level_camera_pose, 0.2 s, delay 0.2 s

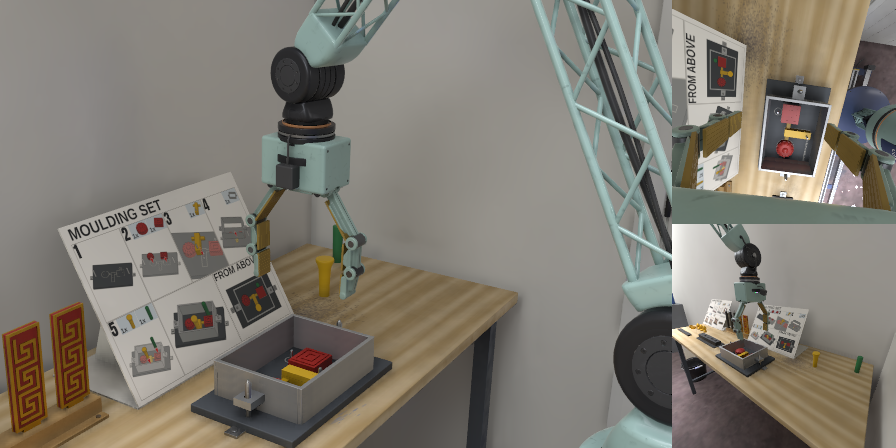R -41 540 1341, -1 100 0, 85 1 -53, 154. Base. Camera 702, 1 31 95, 100 -2 0
R490635585499600500585501447154 B500500500

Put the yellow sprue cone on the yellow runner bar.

R492634611500600501585501447085
